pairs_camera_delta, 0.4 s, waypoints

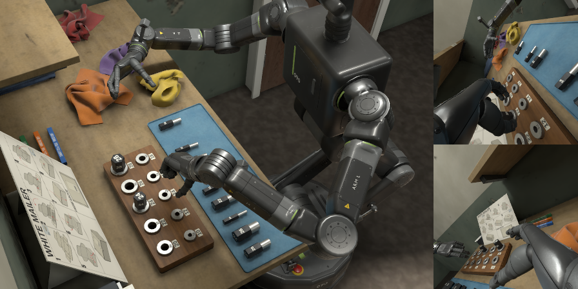R -251 -173 1556, 41 82 -39, -87 24 -42, 96, tips 15 -12 123, 21 106 124, 4 106 125, -13 107 122, -28 104 102. L -113 103 1362, -43 66 62, 43 75 -50, 51, tips 15 -13 124, 24 -80 125, 6 -80 126, -10 -41 65, -21 -39 58. Base. Camera 1227, 3 -65 -76

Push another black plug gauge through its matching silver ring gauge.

R: position x=+0 y=+0 z=+0 | L: position x=+68 y=+11 z=+7 rotation rx=+17.7 ry=+19.9 rz=-12.7 grip=+1 thumb thumb_x=+0 thumb_y=+0 thumb_z=+0 index index_x=+0 index_y=-1 index_z=+0 middle middle_x=+0 middle_y=+0 middle_z=+0 ring ring_x=+0 ring_y=+1 ring_z=+1 little little_x=+0 little_y=+0 little_z=+0 | base forward=+0 left=+0 turn_left=+0.0
